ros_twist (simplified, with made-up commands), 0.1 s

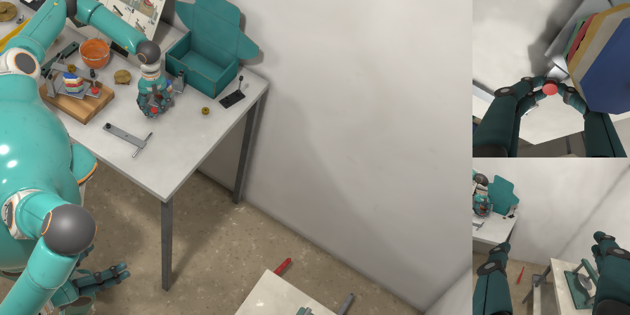R 155 -370 347, 90 42 -9, 40 -76 52, 126, tips 0 -75 146, 12 74 147, -12 74 147. L 417 259 30, 2 -17 -98, 100 2 2, 14, tips 0 16 146, 12 -17 147, -12 -13 146. Base. Camera 143 -971 1629, 25 51 -83, 95 -31 10

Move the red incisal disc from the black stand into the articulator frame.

right_twist: {linear: {x: 0.000, y: 0.000, z: 0.000}, angular: {x: 0.00, y: 0.00, z: 0.00}}
right_gripper: {position: 0.126}
right_thumb: {thumb_x: 0.000, thumb_y: 0.000, thumb_z: 0.000}
right_index: {index_x: 0.000, index_y: 0.000, index_z: 0.000}
right_middle: {middle_x: 0.000, middle_y: 0.000, middle_z: 0.000}
left_twist: {linear: {x: -0.002, y: 0.000, z: 0.007}, angular: {x: 0.00, y: 0.00, z: 0.00}}
left_gripper: {position: 0.013}
left_thumb: {thumb_x: 0.000, thumb_y: 0.122, thumb_z: 0.040}
left_index: {index_x: 0.000, index_y: -0.111, index_z: 0.034}
left_middle: {middle_x: 0.000, middle_y: -0.076, middle_z: 0.027}
cmd_vel: {linear: {x: 0.000, y: 0.000}, angular: {z: 0.00}}
